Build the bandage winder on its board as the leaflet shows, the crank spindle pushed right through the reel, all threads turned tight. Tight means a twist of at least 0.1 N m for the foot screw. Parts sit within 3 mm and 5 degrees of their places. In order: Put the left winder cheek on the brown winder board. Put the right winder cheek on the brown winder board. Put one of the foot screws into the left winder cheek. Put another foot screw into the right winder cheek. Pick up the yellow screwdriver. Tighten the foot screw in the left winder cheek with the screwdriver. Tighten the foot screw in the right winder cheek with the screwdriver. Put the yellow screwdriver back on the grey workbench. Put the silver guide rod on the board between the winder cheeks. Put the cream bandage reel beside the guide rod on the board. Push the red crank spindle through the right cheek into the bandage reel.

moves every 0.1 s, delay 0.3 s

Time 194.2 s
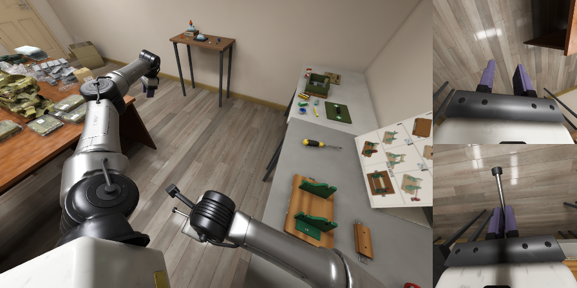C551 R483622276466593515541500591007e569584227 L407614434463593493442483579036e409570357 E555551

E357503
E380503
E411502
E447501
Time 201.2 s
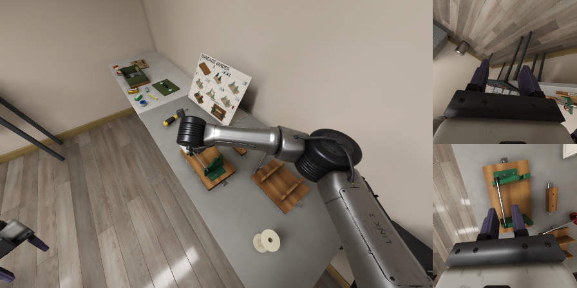C552 R480615336490589545579479558027e564572296 L381625245537584459542524588056e352561186 E499552

L559506508515527477500
L559506508517526477500
L559505509518526476500
L558505509519525476500
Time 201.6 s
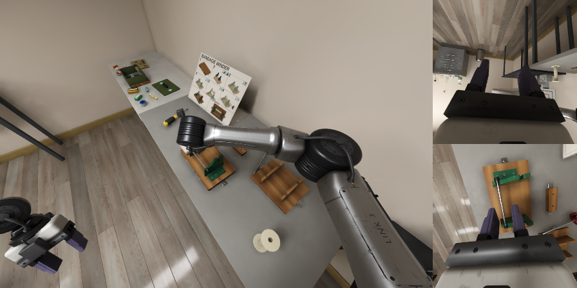C552 R480615336490589545579479558027e564572296 L408628249548577458578484560056e350570198 E499552

L558505509519524477500
L558506509520523477500e508525540
L559506508521523476500e512527542
L559505509522522476500
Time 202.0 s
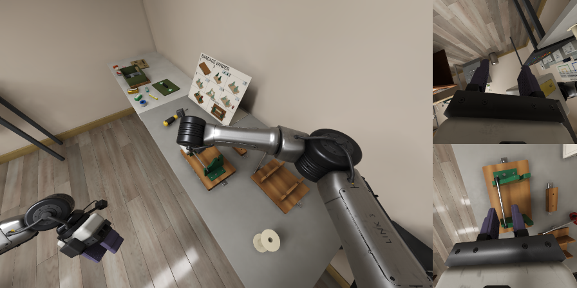C552 R480614336490589545579479558027e564572296 L429630252556571459583450526056e351577209 E499552

L559505508523521477500
L559505509524520477500
L559505509525520477500
L559506509525519478500
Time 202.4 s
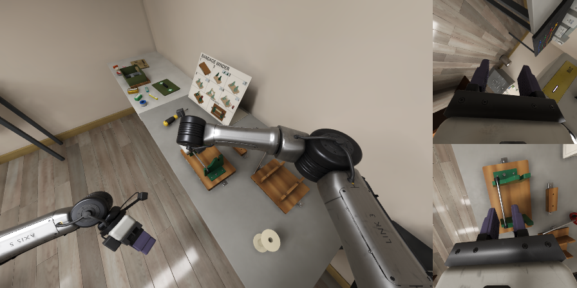C552 R480614336490589545579479558027e564572296 L457632255566563459559422477056e358592231 E499552

L559506509526518478500
L559506509527517477500e539534532
L558505509528516477500
L558505509528515478500
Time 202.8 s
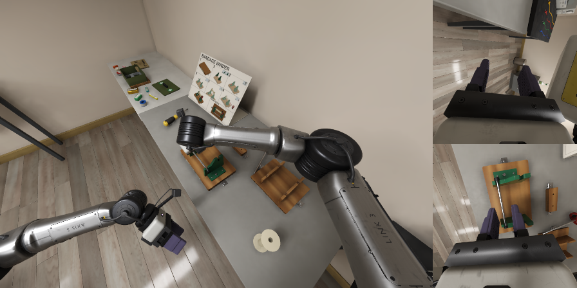C552 R480614336490589545579479558027e564572296 L481635259574555460521425437056e371608246 E499552

L558505509527515478500
L556505508526514478500
L552505508525513480500
L543504506522510483500
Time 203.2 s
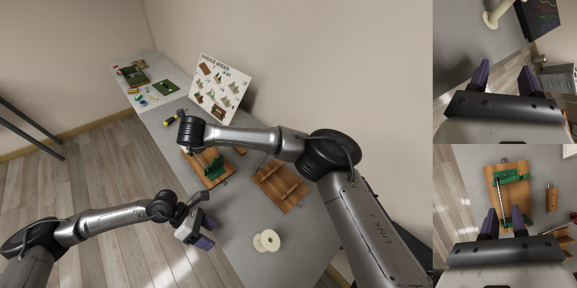C552 R480615336490589545579479558027e564572296 L505637262581545461483454413056e389622257 E499552

L535503505518508486500
L525503504512506490500
L517502503508504493500
L508501502504502497500
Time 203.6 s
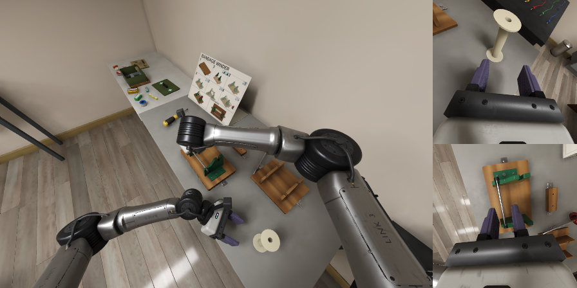C552 R480614336490589545579479558027e564572296 L522638264584537461463487408056e403630261 E499552

hold
hold
L500500500
L502500499
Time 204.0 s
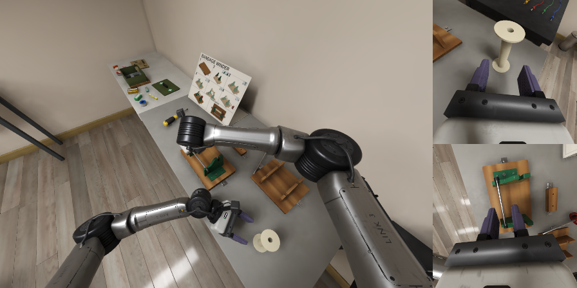C552 R480614336490589545579479558027e564572296 L528639265585534460457499410056e410634262 E499552

L509503496
L517507493
L524510489500500499500
L526510488
L523509489
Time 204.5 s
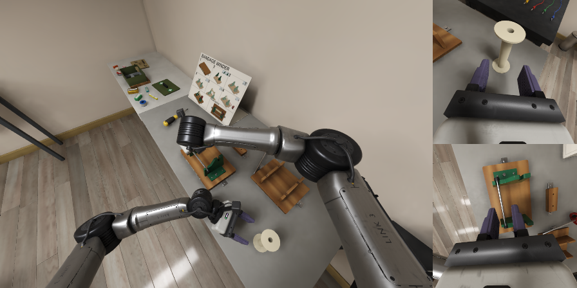C552 R480614336490589545579479558027e564572296 L529639265585534460458499409056e412634262 E499552

L520508490
L517507492
L515506493500500500494
L509503496
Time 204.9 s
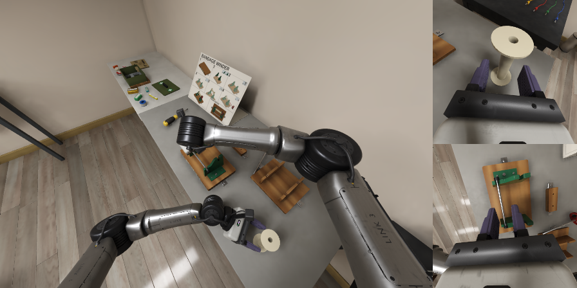C552 R480614336490589545579479558027e564572296 L540644260585533460458499409056e422638262 E499552

hold
hold
L499500500500500500494
hold
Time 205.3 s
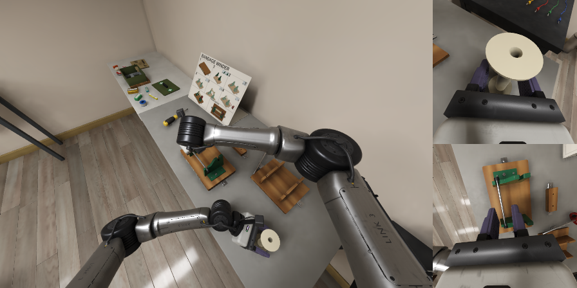C552 R480615336490589545579479558027e564572296 L545646257585533460457499410054e426640262 E499552

L500500500500500500494
L500500500
L500500500500500500494
hold
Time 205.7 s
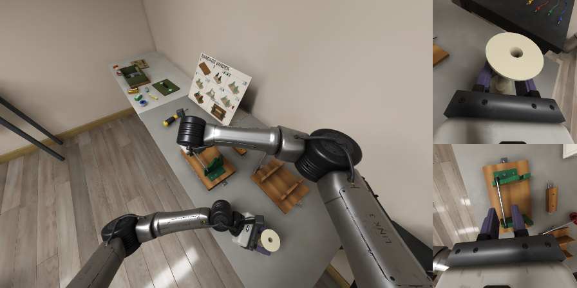C552 R480614336490589545579479558027e564572296 L545646257585533460457499409044e426640262 E499552

L500500500500500500494
hold
L500500500500500500494
hold
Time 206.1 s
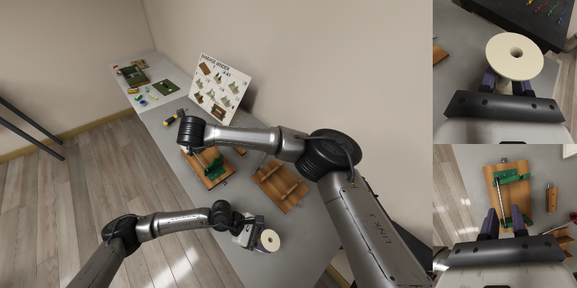C552 R480614336490589545579479558027e564572296 L545646257585533460457499409032e426640262 E499552

L500500500500500500494
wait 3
R509503501498503502507 L500487500
R520506503496508503500 L500473500
R534509506493513505500 L501459500
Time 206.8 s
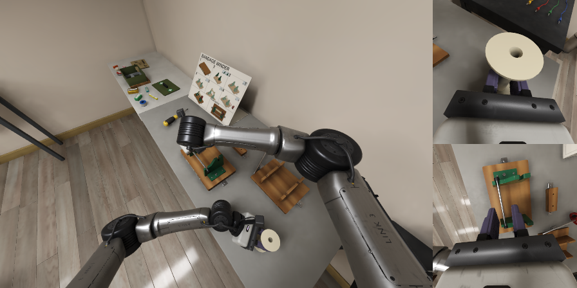C552 R480614336490589545579479558027e564572296 L545646257585533460458500409023e426640262 E499552

R543511507490517506500 L501450501e503477523
R554513508487522507500 L501446500
R560512509486526508500 L500447500
R564511509486528507500e544506488 L500457500
